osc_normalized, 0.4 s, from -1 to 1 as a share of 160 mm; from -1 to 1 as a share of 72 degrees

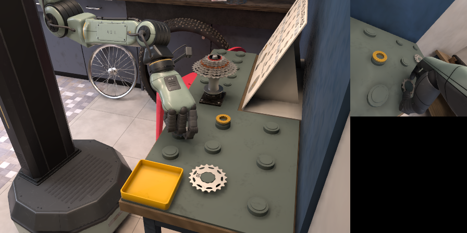R 683 -87 10, 0 -6 -100, 84 -54 3, 24, tips 22 26 129, 22 86 130, 8 52 83, -14 49 73. Camera 1033 -659 530, -44 69 -57, 85 52 -3

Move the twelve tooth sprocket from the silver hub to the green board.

[0.000, 0.000, 0.000, 0.000, 0.000, 0.000, 0.55, 0.003, -0.019, 0.007, -0.004, 0.033, 0.010, 0.000, 0.000, 0.000, 0.000, 0.000, 0.000]
